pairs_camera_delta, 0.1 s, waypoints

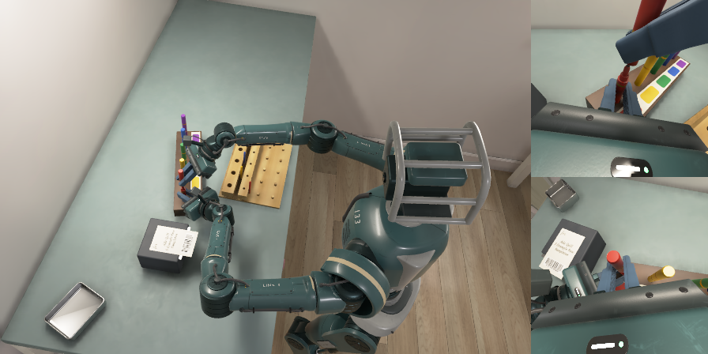R -265 10 1314, -68 65 33, -45 -73 51, 14. L -272 55 1375, -70 -31 64, 68 -55 48, 14. Base. Camera 1219, 7 -60 -80

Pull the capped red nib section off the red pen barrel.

R: position x=+3 y=-5 z=-5 rotation rx=+0.2 ry=+0.4 rz=+0.1 grip=-14 | L: position x=-1 y=+0 z=+1 rotation rx=+0.1 ry=-0.5 rz=-0.5 grip=+12 | base forward=+0 left=+1 turn_left=+0.0
